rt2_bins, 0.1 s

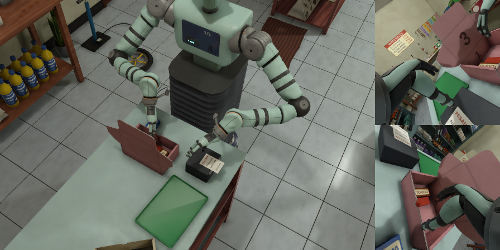R 449 -19 926, 6 -5 -100, 81 58 2, 69, tips 12 -1 105, 17 80 105, 3 80 105. L 472 221 954, 37 -21 -90, -85 31 -42, 75, tips 13 4 105, 18 -83 106, 3 -83 106. Base. Camera 1151 578 2180, -51 -30 -80, -53 85 2

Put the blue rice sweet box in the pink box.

0 124 125 128 126 128 141 35 128 128 128 128 128 128 128 128 128 128 128 128 128 128 128 20 128 128 128 128 128 128 128 128 128 128 128 128
